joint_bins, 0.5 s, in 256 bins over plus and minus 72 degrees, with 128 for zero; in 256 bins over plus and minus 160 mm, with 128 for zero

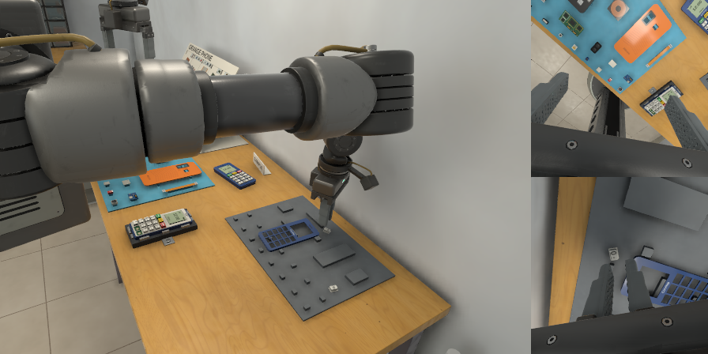R joints 91 21 -110 74 -71 6 35, 601 -211 897, 0 1 -100, -94 -33 -1, 16. L joints 142 40 -117 134 -70 34 -157, 381 264 1172, 0 0 -100, 39 -92 0, 110. Torso joints 776. Base. Camera 48 -606 1384, 58 64 -51, 76 -65 5

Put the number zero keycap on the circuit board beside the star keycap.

127 127 128 124 129 128 129 36 128 128 128 128 128 128 128 255 128 128 128 128
